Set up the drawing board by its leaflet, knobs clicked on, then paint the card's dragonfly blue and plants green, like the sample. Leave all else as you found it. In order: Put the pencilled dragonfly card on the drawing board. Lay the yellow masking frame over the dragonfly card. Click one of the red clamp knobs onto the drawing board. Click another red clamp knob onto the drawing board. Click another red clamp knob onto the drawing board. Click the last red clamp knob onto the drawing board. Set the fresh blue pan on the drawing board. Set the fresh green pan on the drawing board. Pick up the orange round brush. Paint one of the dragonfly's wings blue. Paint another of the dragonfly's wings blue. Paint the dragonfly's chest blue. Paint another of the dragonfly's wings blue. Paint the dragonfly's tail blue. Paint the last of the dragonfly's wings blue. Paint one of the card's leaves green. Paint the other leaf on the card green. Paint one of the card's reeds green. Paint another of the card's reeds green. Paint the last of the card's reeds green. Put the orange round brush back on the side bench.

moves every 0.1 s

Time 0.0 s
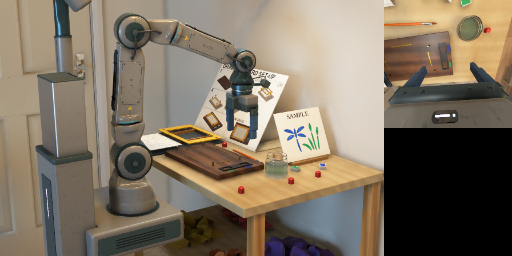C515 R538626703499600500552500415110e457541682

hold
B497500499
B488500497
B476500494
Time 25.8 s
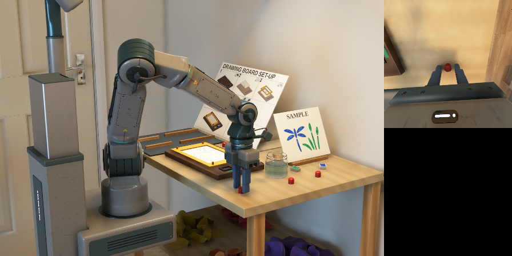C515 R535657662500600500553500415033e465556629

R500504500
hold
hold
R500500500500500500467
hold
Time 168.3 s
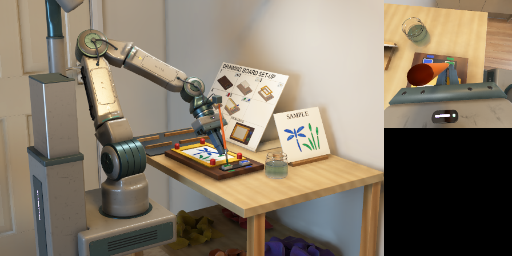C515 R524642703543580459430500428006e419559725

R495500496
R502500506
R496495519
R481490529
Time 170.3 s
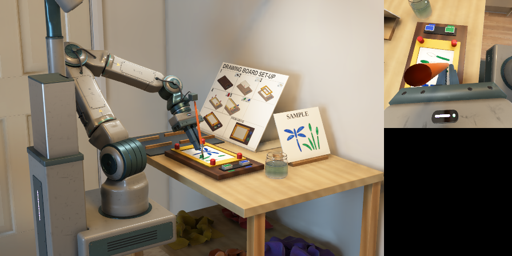C515 R506644726542581458430500428006e401568726

R509501506
R509501507
R509501507
R510501507
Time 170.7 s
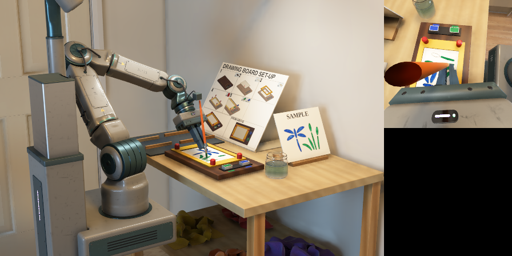C515 R509644728542581458430499429006e404568729

R510501507
R511501508
R511501508
R510501508
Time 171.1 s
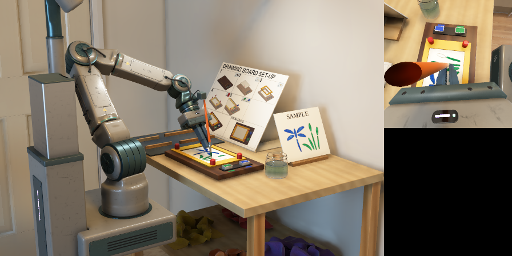C515 R513644731542581458430499429006e408568732

R510501507
R510501506
R510501507
R509501506
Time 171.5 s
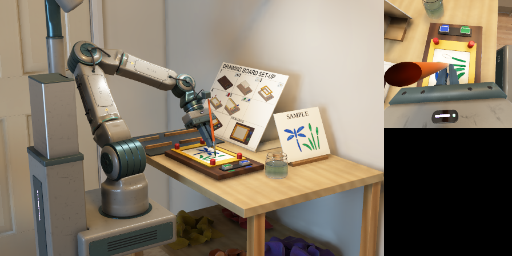C515 R516644733542581458430499429006e411569734

R502501501
R495501496
R491501492
R491501492
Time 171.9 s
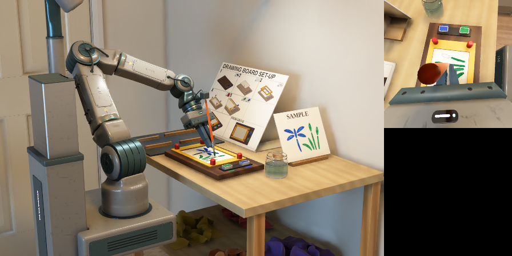C515 R515644732543581459430500428006e410569733

R491501492
R490501493
R490501493
R490501493
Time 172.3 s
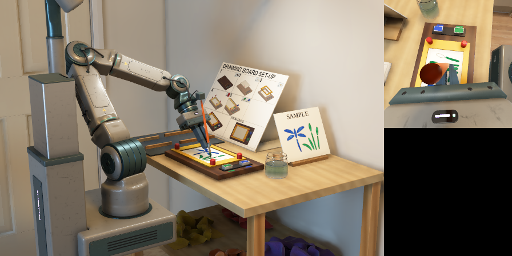C515 R511644730543581459430500428006e406568730

R491501492
R491501492
R492501494
R492501495
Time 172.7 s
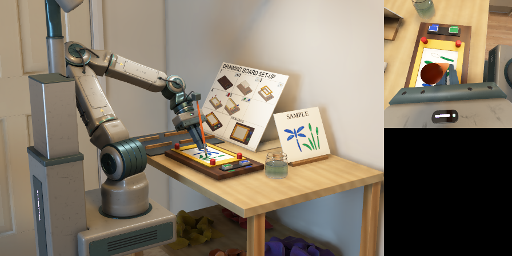C515 R508644728543581459430500428006e403568728

R495501496
hold
hold
hold
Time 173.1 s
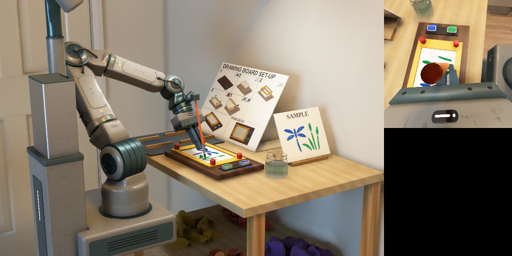C515 R507644727542581459430500428006e402568727

R500498500
R501495500
R511495502
R522496504e521494510
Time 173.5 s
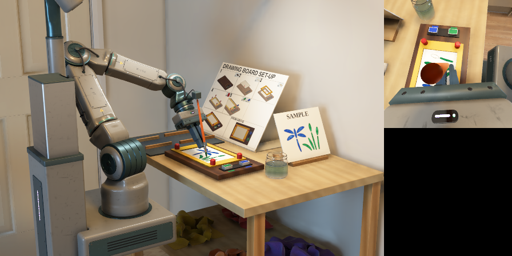C515 R509643727542581459430500428006e403568727

R529499505e528494514
R529499505
R529501505
R527503506
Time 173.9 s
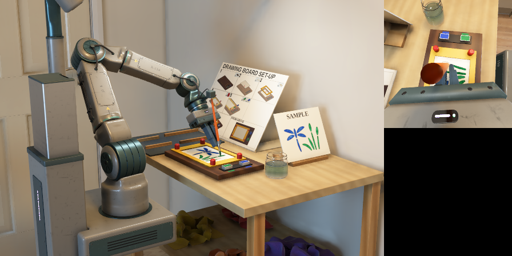C515 R521643729542581459430500428006e415566733

R518505504
R506505501
R496503497
R492502494
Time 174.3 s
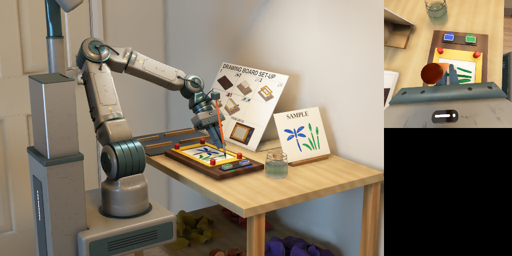C515 R524644729543581459431500428006e418566736

R489501493
R488501494
R488501497
R488501498
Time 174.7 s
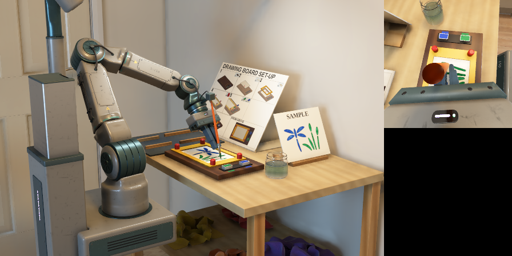C515 R520644728543581459431500428006e414566733

R492498499
R498496500
R511496505
R519499508
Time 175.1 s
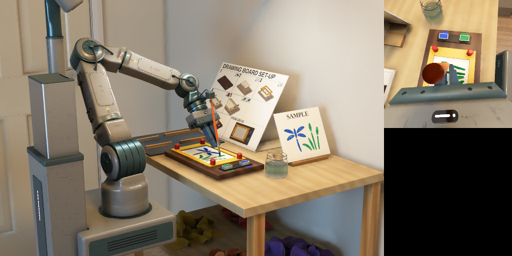C515 R521643729542581459430500428006e414566733

R516503507
R506505502
R497503500
R493501499
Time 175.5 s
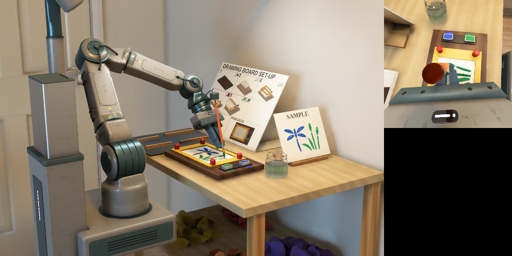C515 R523644730542581459430500428006e417567736

R490501498
R490501496
R491501495
R493501494
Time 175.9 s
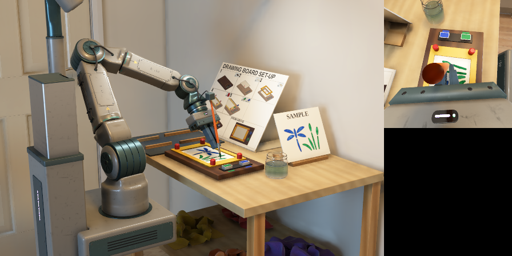C515 R519644729543581459431500428006e414567734

R495498496
R499496498
R507496502
R513499504
